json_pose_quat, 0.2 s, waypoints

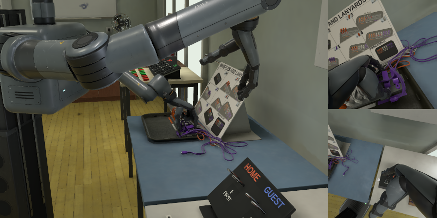R 589 -138 385, -62 24 -75, 78 15 -61, 96, tips 17 -13 122, 29 106 123, 6 107 125, -18 107 121. L 434 421 41, 11 -12 -99, -88 -47 -4, 32, tips 17 -13 124, 27 -80 125, 6 -44 75, -13 -40 66. Base. Camera 597 -975 558, -18 94 -30, 98 18 -1
{"right": {"position": [0.589, -0.138, 0.385], "rotation": [0.330, -0.639, -0.681, 0.136], "gripper": 0.096, "thumb": [0.017, -0.013, 0.122], "index": [0.029, 0.106, 0.123], "middle": [0.006, 0.107, 0.125], "ring": [-0.018, 0.107, 0.121]}, "left": {"position": [0.434, 0.421, 0.041], "rotation": [0.022, 0.854, -0.514, 0.077], "gripper": 0.032, "thumb": [0.017, -0.013, 0.124], "index": [0.027, -0.080, 0.125], "middle": [0.006, -0.044, 0.075], "ring": [-0.013, -0.040, 0.066]}, "base": [0.000, 0.000, 0.000]}

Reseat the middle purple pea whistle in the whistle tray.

{"right": {"position": [0.589, -0.137, 0.385], "index": [0.029, 0.106, 0.124]}, "left": {"position": [0.434, 0.423, 0.041], "rotation": [0.021, 0.840, -0.536, 0.079], "index": [0.026, -0.080, 0.125]}}
